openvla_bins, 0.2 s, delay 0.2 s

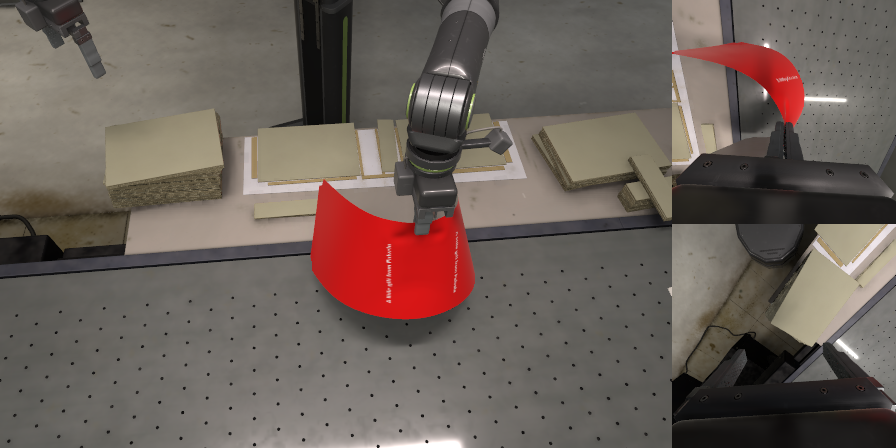R -445 -291 903, 0 54 84, 77 54 -35, 110. L 126 0 774, 1 66 75, 7 75 -66, 2. Camera 919, 0 -54 -84

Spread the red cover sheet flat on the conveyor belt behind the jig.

128 128 128 128 128 128 255 128 137 141 128 128 128 3
